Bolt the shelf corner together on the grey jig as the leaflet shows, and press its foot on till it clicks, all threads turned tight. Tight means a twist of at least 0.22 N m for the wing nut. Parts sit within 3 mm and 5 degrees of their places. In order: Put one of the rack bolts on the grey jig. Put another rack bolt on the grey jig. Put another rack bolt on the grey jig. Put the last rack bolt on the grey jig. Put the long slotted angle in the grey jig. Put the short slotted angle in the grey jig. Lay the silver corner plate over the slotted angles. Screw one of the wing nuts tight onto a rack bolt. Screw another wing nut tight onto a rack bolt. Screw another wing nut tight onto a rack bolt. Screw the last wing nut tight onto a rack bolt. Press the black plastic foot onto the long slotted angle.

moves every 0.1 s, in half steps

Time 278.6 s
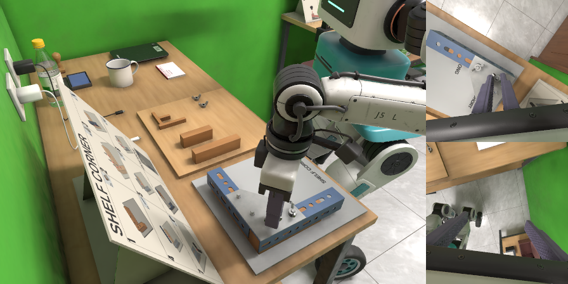C539 R520566556500600500489500599128e572531599 L527619339500600500462500407006e601558333

hold
hold
L500500500500508500500
L500500500500550500500e502494498
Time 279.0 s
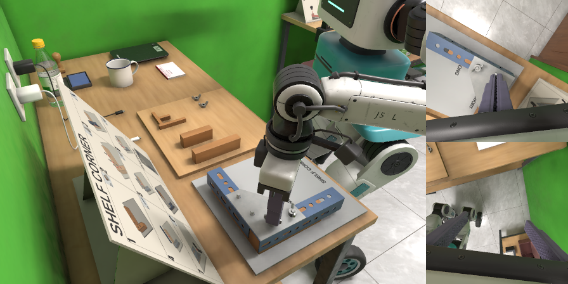C539 R520566556500600500489500599128e572531599 L527619339500600500455500411003e601558333

L500500500500594500500
L500500500500614500500
L500500500500618500500
L500500500500618500500
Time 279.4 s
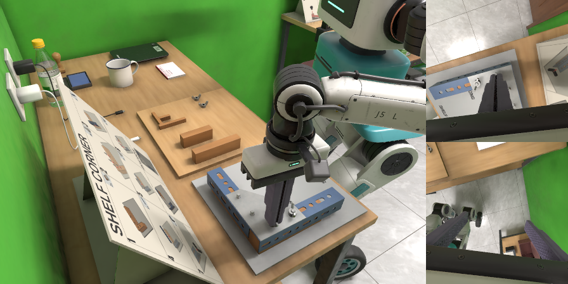C539 R520566556500600500489500599128e572531599 L527619338500600500403500475003e601557333

L500500502500618500500
L500500502500618500500
L500500502502618500500
L500500500502618498500e498494498
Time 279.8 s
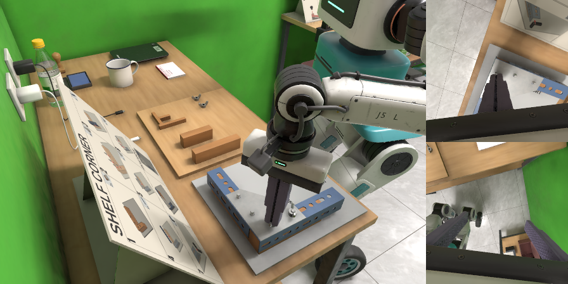C539 R520566556500600500489500599128e572531599 L527619338500600500420500560003e602558333

L500500502500618498500
L500500502500618500500
L502500502500618500500
L502500500500618500500
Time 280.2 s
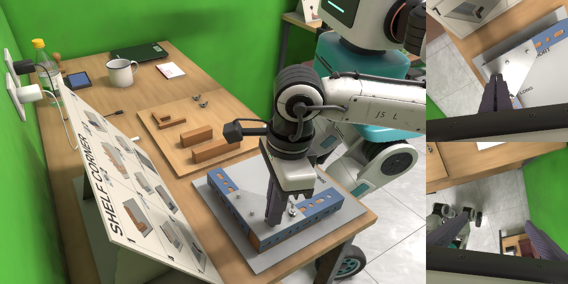C539 R520566556500600500489500599128e572531599 L526619339500600500497500600003e602557333

L502500500500618500500
L502500500500616500500
L502500500500618498500
L502500500500618498500
